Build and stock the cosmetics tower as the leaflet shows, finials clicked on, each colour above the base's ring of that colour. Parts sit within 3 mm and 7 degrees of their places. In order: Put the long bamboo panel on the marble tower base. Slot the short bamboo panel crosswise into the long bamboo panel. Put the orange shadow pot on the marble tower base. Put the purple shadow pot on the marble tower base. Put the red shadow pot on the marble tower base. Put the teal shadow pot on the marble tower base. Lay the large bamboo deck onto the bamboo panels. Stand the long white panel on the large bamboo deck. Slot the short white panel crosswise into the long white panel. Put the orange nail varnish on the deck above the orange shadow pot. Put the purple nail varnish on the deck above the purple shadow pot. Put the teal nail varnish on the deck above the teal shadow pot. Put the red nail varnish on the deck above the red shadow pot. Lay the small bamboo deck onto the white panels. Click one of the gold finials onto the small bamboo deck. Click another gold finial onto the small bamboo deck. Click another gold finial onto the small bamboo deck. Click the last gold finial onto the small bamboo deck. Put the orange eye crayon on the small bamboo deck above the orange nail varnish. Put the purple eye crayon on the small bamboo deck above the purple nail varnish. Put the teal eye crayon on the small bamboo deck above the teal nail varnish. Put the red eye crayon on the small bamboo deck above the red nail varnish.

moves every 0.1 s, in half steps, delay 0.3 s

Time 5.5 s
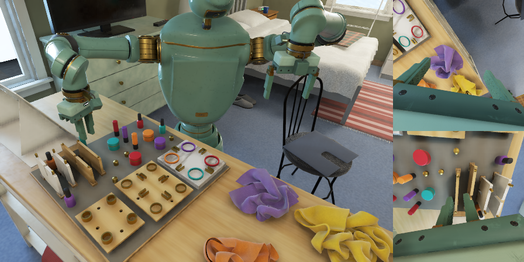C536 R420622406500600500455500411021e389576471 L568589420500600500600500509110e614553473

R483548489497516501500
R491530494498508499500
hold
hold
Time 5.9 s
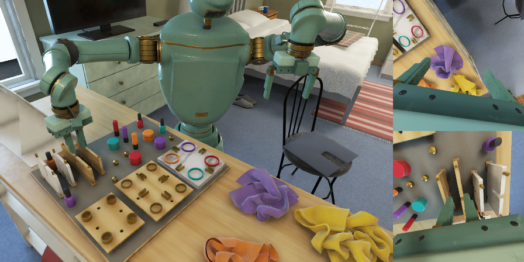C536 R413632402500600501436500423021e389581470 L568589420500600500600500509110e614553473

R501498503499500502500
hold
hold
hold
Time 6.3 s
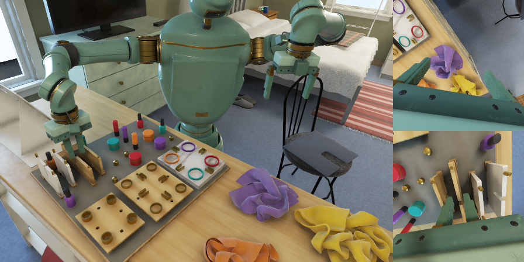C536 R413635401501600500434500425021e389583470 L568589420500600500600500509110e614553473

hold
R500496500
R502496501
hold
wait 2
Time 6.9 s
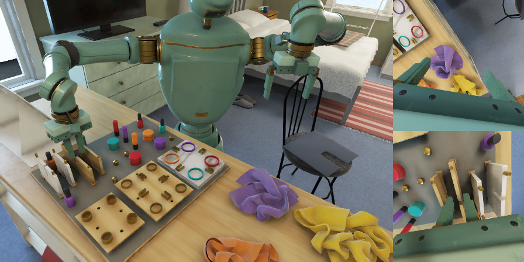C536 R413634401500600500434500425021e389582470 L568589420500600500600500509110e614553473

R500510500
R501524498499500497500
R501540498
R499548502
R499534502
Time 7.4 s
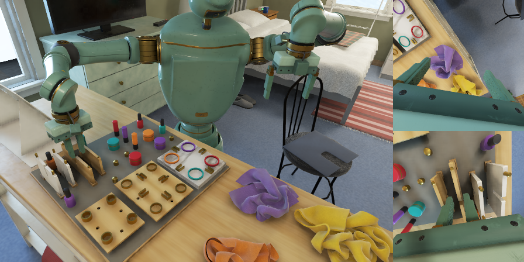C536 R413635401500600500434500425021e389583470 L568589420500600500600500509110e614553473

R499514502500500500478
R502504501
hold
hold
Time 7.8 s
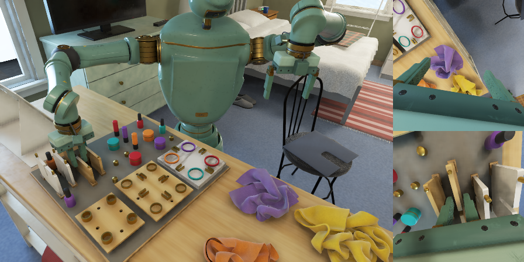C536 R413644401501600500434500425021e389586469 L568589420500600500600500509110e614553473

hold
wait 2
R499480502
R499456502
R506426502
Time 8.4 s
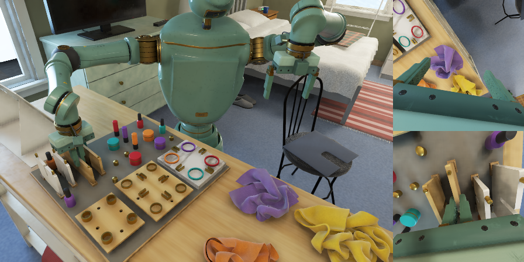C536 R413644401501600500434500425007e389586469 L568589420500600500600500509110e614553473

R516410502
R541414506
R565430509
R585462513
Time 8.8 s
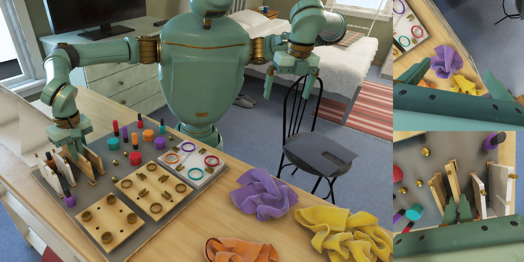C536 R413636401501600499434500425007e389583470 L568589420500600500600500509110e614553473

R599492516e526488472
R604508516
R605510517
R605510517
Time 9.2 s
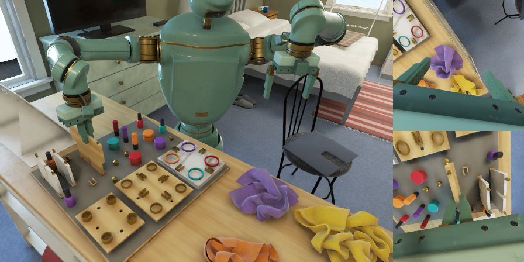C536 R426621403501600499434500425007e393577466 L568589420500600500600500509110e614553473

R606510515
R605510517
R605510517
R604510516
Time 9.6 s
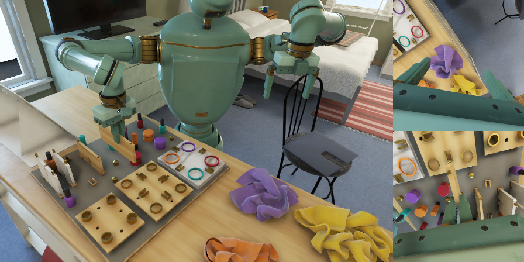C536 R446623405500600500434500425007e400577459 L568589420500600500600500509110e614553473

R604510516
R604512516
R604514514
R602520515
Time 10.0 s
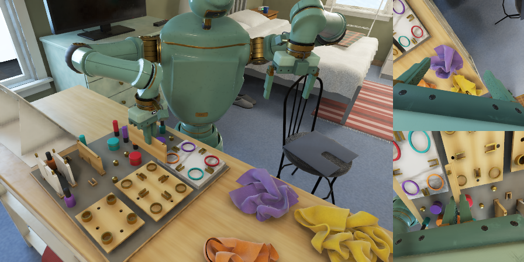C536 R471626409500600500434500425007e412578450 L568589420500600500600500509110e614553473

R595522515
R575526511
R549526507
R523518503
